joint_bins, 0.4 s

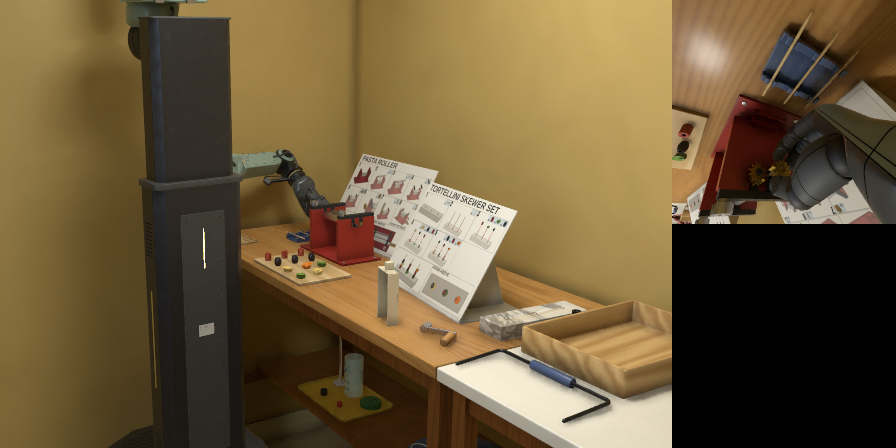R joints 73 24 63 -55 -93 -54, 14 -527 957, -99 10 -3, -2 -42 -91, 19, tips 19 38 148, 32 76 150, 8 76 149, -13 51 67. Torso joints 776. Base. Camera -2118 967 1523, 79 -57 -23, -59 -81 1

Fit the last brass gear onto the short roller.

132 125 134 128 130 124 10 128 128 128 128 128 128 128 128 128 128 128 128 128 128 128 128
